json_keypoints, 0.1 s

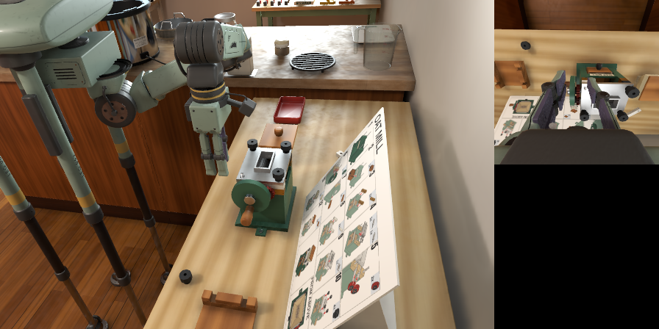R 580 -299 193, 0 0 -100, 11 99 0, 38. Base. Camera 750 -908 645, -15 79 -60, 99 12 -9
{"arm": {"points": [579.3, -298.8, 313.3, 576.6, -328.1, 193.4, 582.9, -270.5, 193.2]}, "base": [0.0, 0.0, 0.000]}

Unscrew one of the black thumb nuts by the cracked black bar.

{"arm": {"points": [603.9, -242.5, 315.3, 589.6, -267.5, 195.2, 617.9, -217.0, 195.3]}}
